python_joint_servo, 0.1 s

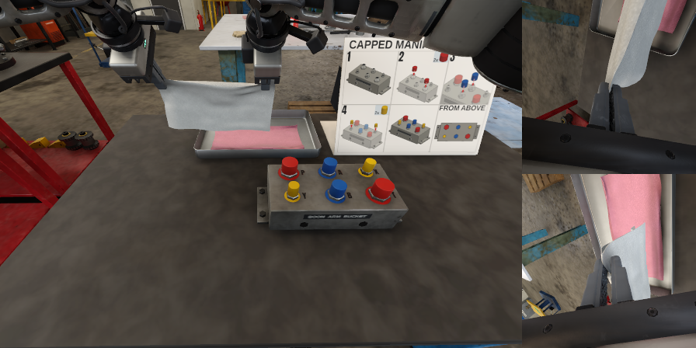R joints 108 11 -94 74 -104 79 -26, 598 -10 205, 57 1 -82, -82 -1 -57, 7. L joints 116 44 -105 90 -97 69 -42, 595 229 206, 56 0 -83, -83 -1 -56, 3. Torso joints 387. Base. Head 0 45. Camera 121 0 382, 71 0 -71, 0 -100 0
right.servo_j([1.876, 0.189, -1.633, 1.288, -1.821, 1.373, -0.448])
right.gripper.move(0.007)
left.servo_j([2.019, 0.763, -1.829, 1.563, -1.688, 1.211, -0.726])
left.gripper.move(0.003)
torso.move(0.387)
base.move(0.000, 0.000, 0.000)
head.move(0.000, 0.784)

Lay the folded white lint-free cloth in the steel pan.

right.servo_j([1.843, 0.221, -1.656, 1.192, -1.884, 1.266, -0.545])
left.servo_j([1.951, 0.622, -1.817, 1.404, -1.763, 1.126, -0.704])
left.gripper.move(0.000)
